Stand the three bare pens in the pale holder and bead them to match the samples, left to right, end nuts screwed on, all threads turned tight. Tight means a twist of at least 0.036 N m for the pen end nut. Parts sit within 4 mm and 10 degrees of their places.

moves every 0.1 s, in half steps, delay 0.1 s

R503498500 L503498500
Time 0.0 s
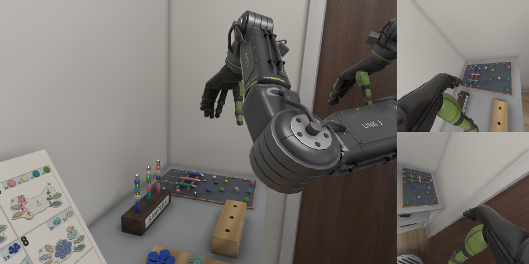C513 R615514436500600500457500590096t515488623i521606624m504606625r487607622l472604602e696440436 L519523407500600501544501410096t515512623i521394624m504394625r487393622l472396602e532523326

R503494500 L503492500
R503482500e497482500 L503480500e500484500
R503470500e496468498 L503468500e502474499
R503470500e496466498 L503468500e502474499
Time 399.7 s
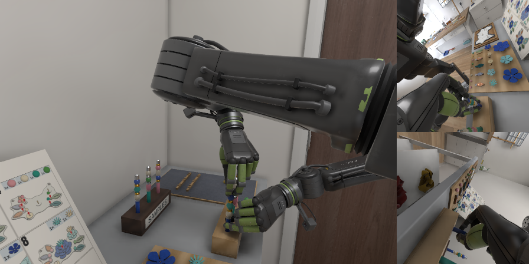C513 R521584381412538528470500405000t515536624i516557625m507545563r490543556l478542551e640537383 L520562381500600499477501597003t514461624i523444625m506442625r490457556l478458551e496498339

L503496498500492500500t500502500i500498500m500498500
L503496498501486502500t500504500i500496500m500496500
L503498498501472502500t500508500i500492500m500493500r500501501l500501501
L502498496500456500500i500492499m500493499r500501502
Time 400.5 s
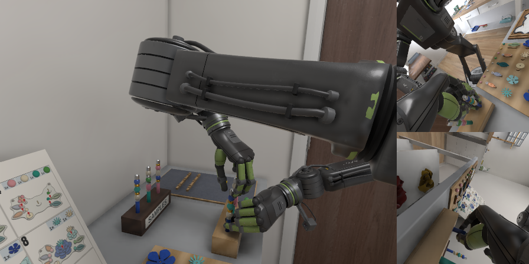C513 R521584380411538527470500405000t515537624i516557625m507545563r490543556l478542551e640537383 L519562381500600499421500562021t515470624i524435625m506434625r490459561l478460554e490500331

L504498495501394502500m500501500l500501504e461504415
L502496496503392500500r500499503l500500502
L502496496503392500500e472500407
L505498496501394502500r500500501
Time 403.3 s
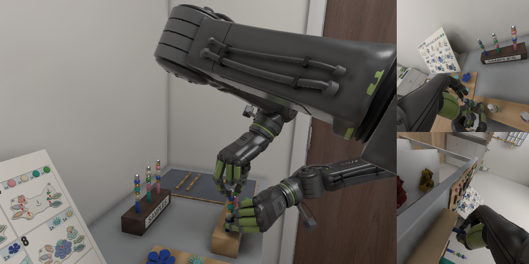C513 R521584380412538528470500405000t515537624i516557625m507545563r490543556l478542551e640537383 L521562380500600500592500539016t515469624i524438626m507438625r490460566l479460559e498489338

L505498496t500496500i500506500m500505500
Lt500496500i500506500m500505500
Lt500496500i500501500m500503500
Lt500495500m500500499
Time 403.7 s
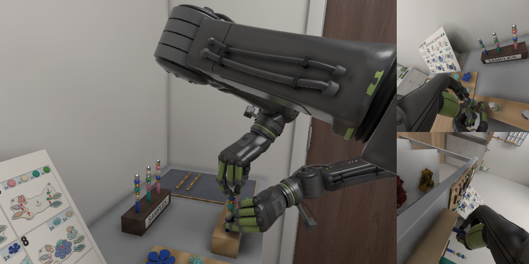C513 R521584381412538528470500405000t515537624i516557625m507545563r490543556l478542551e640537383 L521562380500600500592500539006t515464625i524443626m507443626r490460566l479460559e498489338

L503498498500504500500t500497499i499504499m500503499
L502498499500522500500t501493497i498508497m499506497r500500498l500500498
L500498500500548500500r500500497
L500498500500576500500i499506498l501500497e477490465
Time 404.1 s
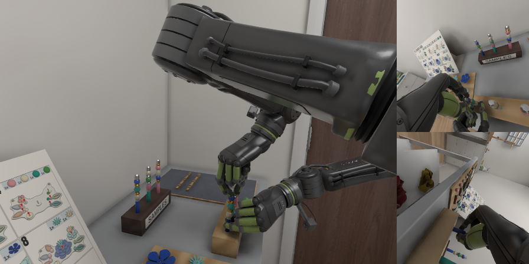C513 R521584381411537528470500405000t515537624i516557625m507545563r490543556l478542551e640537383 L521562380500600500595500532005t515463625i524444626m506443626r490460566l479460559e497489337

L502496499500596500500t500492497i499504499m500503499r500500497
L502496499500606500500t500491497r500500497l501499498
L502498499499608498500t500490497r500500497l500500498
L499498498499606498500t500489497i499505498m500504499r500500497l500500498
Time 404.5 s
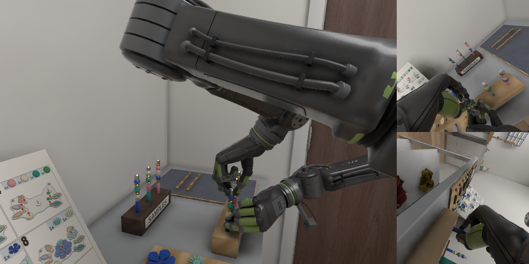C513 R521584381412537528470500405000t516536624i516557625m507545563r490543556l478542551e640537383 L521562380500600499590500456003t516463624i524445626m506445625r490460561l479460555e490488326

L499498498499606498500i499506498m500504498r500500497l500500498
L500498497502600499500l500499498
L500498497502592499500t500489496r500499498l500499498
L500498497499584498500l500499498
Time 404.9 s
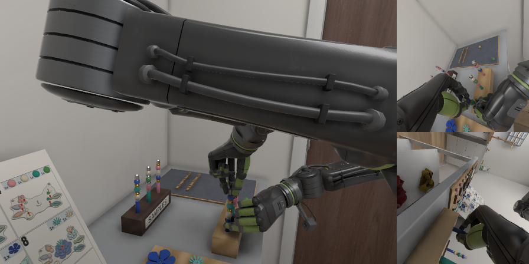C513 R521584381412538528470500405000t516537624i516557625m507545563r490543556l478542551e640537383 L520562380500600499533499406003t516463624i524445626m506445625r491460558l479459553e480496303

L499498498499578498500
L500500500499574498500r499499499l500499499
L500500500498570497500
L502498499499570496500
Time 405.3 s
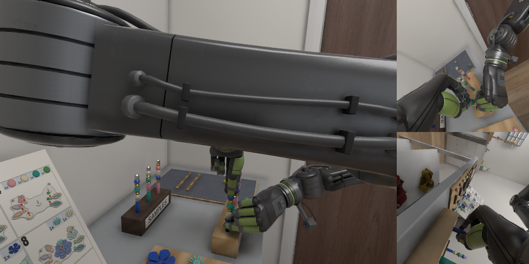C513 R521584381412537528470500405000t516537624i516557625m507545563r490543556l478542551e640537383 L520562380499600499475499403003t516463624i524445626m506445625r490459557l478458551e478500292

L502498499499570496500t499490497m500503499r500498499
L500498500499572498500
L502498499499578498500
L504498499498582497500
